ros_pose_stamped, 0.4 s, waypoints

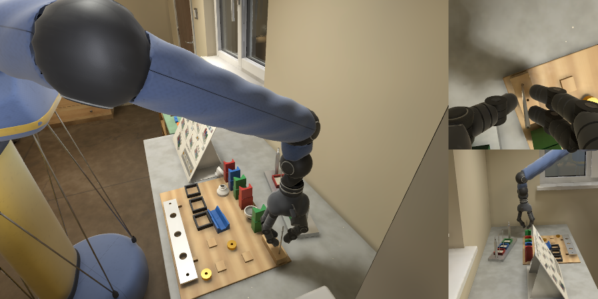R 765 -610 844, -7 -2 -100, -92 39 5, 14, tips 0 -19 177, 15 17 178, -15 18 178. Base. Camera 462 -1011 1471, 27 79 -54, 94 -34 -4
pose: {position: {x: 0.7648, y: -0.6104, z: 0.8438}, orientation: {x: 0.552, y: -0.833, z: -0.010, w: 0.035}}
gripper: {position: 0.0137}
thumb: {thumb_x: 0.0000, thumb_y: -0.0188, thumb_z: 0.1766}
index: {index_x: 0.0152, index_y: 0.0173, index_z: 0.1784}
middle: {middle_x: -0.0152, middle_y: 0.0176, middle_z: 0.1781}
base: {forward: 0.0000, left: 0.0000, turn_left: 0.000}

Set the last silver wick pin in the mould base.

pose: {position: {x: 0.7646, y: -0.6100, z: 0.8411}, orientation: {x: 0.552, y: -0.833, z: -0.011, w: 0.033}}
gripper: {position: 0.0063}
thumb: {thumb_x: 0.0000, thumb_y: -0.0138, thumb_z: 0.1767}
index: {index_x: 0.0152, index_y: 0.0113, index_z: 0.1785}
middle: {middle_x: -0.0152, middle_y: 0.0126, middle_z: 0.1781}
base: {forward: 0.0000, left: 0.0003, turn_left: 0.000}
